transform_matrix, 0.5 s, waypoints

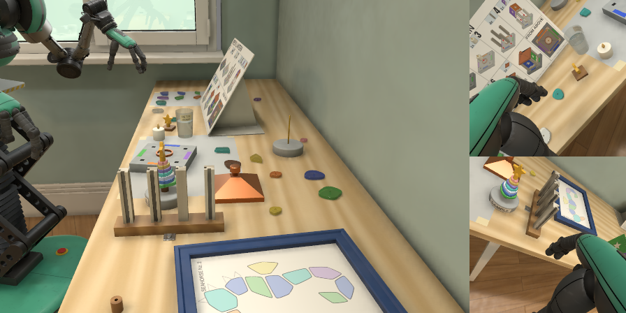R 463 -431 973, 0 0 -100, 100 -2 0, 95, tips 15 -9 124, 23 99 125, 6 103 125, -10 40 67, -21 39 60. L 377 267 990, -5 0 -100, -100 0 5, 96, tips 15 12 123, 21 -106 124, 4 -106 125, -13 -107 122, -28 -104 102. Base. Camera 1022 -1060 1268, -17 90 -40, 98 19 0
right matrix: 0.016 1.000 0.000 0.463 1.000 -0.016 0.000 -0.431 0.000 0.000 -1.000 0.973; gripper: 0.095; thumb: 0.015 -0.009 0.124; index: 0.023 0.099 0.125; middle: 0.006 0.103 0.125; ring: -0.010 0.040 0.067; little: -0.021 0.039 0.060
left matrix: -0.001 -0.999 -0.048 0.377 -1.000 0.001 0.001 0.267 -0.001 0.048 -0.999 0.990; gripper: 0.096; thumb: 0.015 0.012 0.123; index: 0.021 -0.106 0.124; middle: 0.004 -0.106 0.125; ring: -0.013 -0.107 0.122; little: -0.028 -0.104 0.102
base: 0.000 0.000 0.000

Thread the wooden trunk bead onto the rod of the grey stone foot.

right matrix: 0.222 0.975 -0.004 0.522 0.975 -0.222 -0.002 -0.504 -0.003 -0.004 -1.000 0.943; gripper: 0.050; thumb: 0.015 0.015 0.125; index: 0.024 0.076 0.126; middle: 0.006 0.079 0.125; ring: -0.010 0.040 0.066
left matrix: -0.001 -0.999 -0.049 0.377 -1.000 0.001 0.002 0.267 -0.002 0.049 -0.999 0.990
